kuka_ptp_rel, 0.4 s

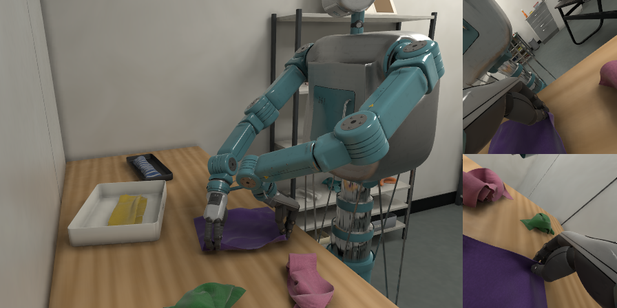R joints 59 -11 -76 30 71 -26 -22, 561 111 28, 8 11 -99, 61 78 14, 0, tips 16 41 123, 22 56 125, 4 56 125. L joints 65 23 -93 72 99 -88 -124, 366 141 33, 0 1 -100, 99 14 0, 0, tips 13 -43 124, 21 -48 125, 3 -45 124. Torso joints 366. Base. Camera 839 913 532, -36 -89 -29, -92 38 -2

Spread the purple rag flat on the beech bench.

R: PTP_REL {A1 0.34, A2 -0.93, A3 -0.34, A4 -1.68, A5 1.40, A6 0.28, A7 -1.17}
L: PTP_REL {A1 -0.06, A2 0.20, A3 0.03, A4 -0.20, A5 0.10, A6 -0.13, A7 -0.75}
